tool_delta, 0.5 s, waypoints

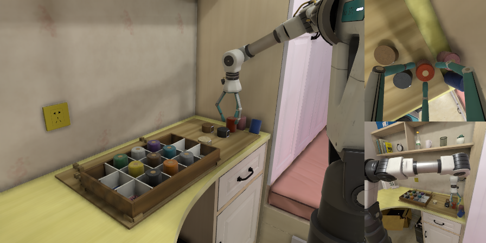R 241 423 1218, 6 99 8, 99 -5 -14, 60, tips 0 -36 199, 31 18 200, -31 18 200. Base. Camera 494, 0 34 94, 100 0 0

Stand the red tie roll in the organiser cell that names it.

R500500500500500500481t500509499i490494499m509494499 B500500500
